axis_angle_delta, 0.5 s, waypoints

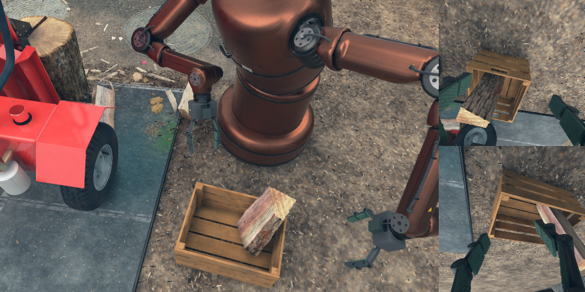R 509 131 410, 26 47 -84, -94 33 -11, 88. L 361 708 443, 21 -29 -93, 80 60 0, 138. Camera 945 672 1416, -40 -42 -82, -79 61 7

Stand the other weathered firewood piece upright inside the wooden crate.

right position: 1.8 -19.0 -6.2; rotation: 0.07 -0.06 -1.00 34.2; gripper: 8.0
left position: 0.0 0.0 0.0; rotation: 0.79 0.53 -0.30 0.1
